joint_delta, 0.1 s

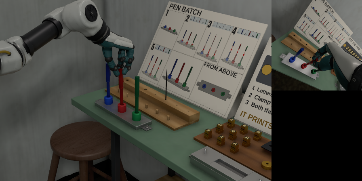R joints -1 28 103 10 -62 25, 465 -405 143, 10 -5 -99, 95 -28 11, 2, tips 14 38 124, 24 53 126, 7 58 125, -10 43 57, -22 41 51. Torso joints 436. Base. Camera -444 -1088 579, 75 52 -40, 57 -82 0

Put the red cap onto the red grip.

R501500499500500500498t501505498i499498499m500496498r500500500l501500500 B500500500
